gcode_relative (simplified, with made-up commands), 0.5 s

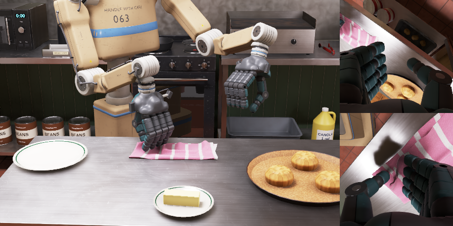R 490 -211 932, 4 0 -100, 100 1 4, 31, tips 0 -30 180, 43 27 184, 14 27 184, -14 27 184, -43 27 184. L 655 118 1033, 7 -42 -91, 26 89 -39, 50, tips 0 40 180, 43 -36 183, 14 -36 183, -14 -36 183, -43 -36 183. Camera 1706 -1188 1592, -70 62 -34, 67 75 -1

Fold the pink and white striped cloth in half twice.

T1 G91 G1 X-7.8 Y-0.1 Z8.6 A0.1 B-1.1 C-0.1 S42.6
T1 M100 (thumb) 0.0 0.9 0.2
T1 M100 (index) 0.0 2.5 -0.1
T1 M100 (little) 0.0 2.5 -0.1
T2 G91 G1 X0.0 Y0.0 Z0.0 A0.0 B0.0 C0.0 S49.6
